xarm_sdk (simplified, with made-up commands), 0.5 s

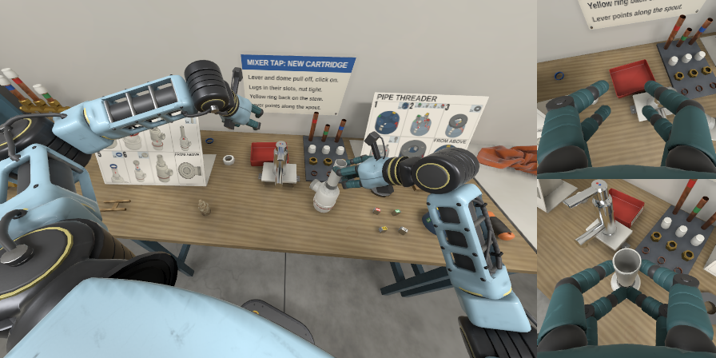R 522 -15 1057, 40 60 -70, 84 -54 2, 24, tips 18 -19 130, 19 21 131, -19 5 125, -19 -5 125. L 538 300 1131, 70 9 -71, 13 -99 0, 42, tips 19 29 131, 19 -29 131, -19 -29 131, -19 29 131. Base. Head 25 50. Camera 124 34 1434, 58 27 -77, 42 -91 0
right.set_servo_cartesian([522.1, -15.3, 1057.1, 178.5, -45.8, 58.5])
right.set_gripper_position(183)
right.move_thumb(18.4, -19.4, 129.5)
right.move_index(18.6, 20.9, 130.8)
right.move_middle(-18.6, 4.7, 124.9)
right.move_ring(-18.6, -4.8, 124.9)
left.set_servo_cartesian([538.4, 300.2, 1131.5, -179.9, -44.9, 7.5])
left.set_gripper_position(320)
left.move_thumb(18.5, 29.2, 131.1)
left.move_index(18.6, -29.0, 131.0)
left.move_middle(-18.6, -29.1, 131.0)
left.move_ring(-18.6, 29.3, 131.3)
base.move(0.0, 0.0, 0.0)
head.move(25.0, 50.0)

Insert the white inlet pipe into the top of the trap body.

right.set_servo_cartesian([521.6, -15.3, 1045.4, 178.1, -45.9, 58.8])
right.set_gripper_position(73)
right.move_thumb(18.4, 11.7, 113.5)
right.move_index(18.6, -27.0, 96.9)
right.move_middle(-18.6, -23.1, 103.7)
right.move_ring(-18.6, 23.0, 103.7)
left.set_servo_cartesian([538.2, 300.1, 1131.6, -179.9, -44.9, 7.5])
left.set_gripper_position(318)
left.move_index(18.6, -29.2, 131.1)
left.move_middle(-18.6, -29.5, 131.3)
base.move(-0.1, -0.1, 0.0)
